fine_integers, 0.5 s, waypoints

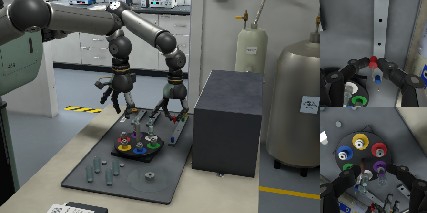R 540 0 158, -1 1 -100, -83 55 1, 40, tips 0 -30 145, 23 102 130, 0 27 146, -23 101 130. L 682 178 80, 0 0 -100, 100 0 0, 9, tips 0 14 145, 23 -91 138, 0 -13 146, -23 -91 139. Base. Camera 1036 -1080 670, -29 88 -38, 95 31 0
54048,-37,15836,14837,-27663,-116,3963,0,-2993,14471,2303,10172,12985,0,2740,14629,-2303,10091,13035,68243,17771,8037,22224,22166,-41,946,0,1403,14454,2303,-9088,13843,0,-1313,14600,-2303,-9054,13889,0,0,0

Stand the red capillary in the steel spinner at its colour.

57141,-10802,11636,14954,-27590,-122,3991,0,-2962,14469,2303,10219,12902,0,2824,14609,-2303,10293,12928,61282,10472,14101,24769,19245,29,0,0,502,14101,2303,-8068,14384,0,2,14033,-2303,-8195,14381,-6,1,-3
